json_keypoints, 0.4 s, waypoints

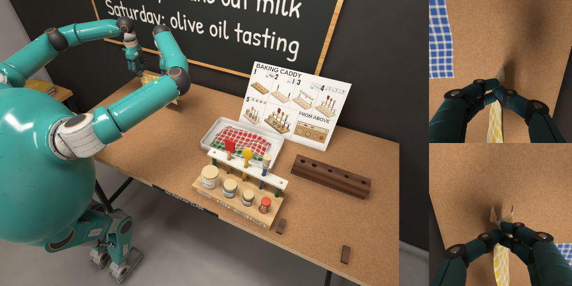R 600 -132 184, 9 0 -100, -99 -4 -9, 0, tips 0 -6 141, 12 6 144, -12 3 145. L 596 60 184, 9 0 -100, 100 3 9, 0, tips 0 -1 142, 12 -11 145, -12 -12 145. Base. Camera -196 -818 828, 61 35 -71, 50 -87 0
{"right": {"points": [588.8, -132.1, 303.6, 610.0, -132.0, 185.1, 590.1, -132.8, 183.2], "thumb": [0.0, -6.3, 141.4], "index": [11.5, 5.8, 143.9], "middle": [-11.5, 3.2, 144.8]}, "left": {"points": [584.5, 60.0, 304.0, 605.6, 60.3, 185.4, 585.7, 59.8, 183.6], "thumb": [0.0, -0.9, 142.5], "index": [11.5, -10.5, 145.0], "middle": [-11.5, -11.7, 144.7]}, "base": [0.0, 0.0, 0.000]}

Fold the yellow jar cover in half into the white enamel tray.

{"right": {"points": [588.8, -132.9, 303.7, 610.0, -132.7, 185.1, 590.1, -133.4, 183.3], "thumb": [0.0, 12.5, 130.4], "index": [11.5, -7.6, 136.6], "middle": [-11.5, -15.1, 135.2]}, "left": {"points": [584.4, 59.3, 304.0, 605.6, 59.8, 185.5, 585.6, 59.2, 183.6], "thumb": [0.0, -22.1, 127.3], "index": [11.5, 7.9, 135.8], "middle": [-11.5, 6.8, 136.0]}, "base": [0.0, -29.2, 0.000]}
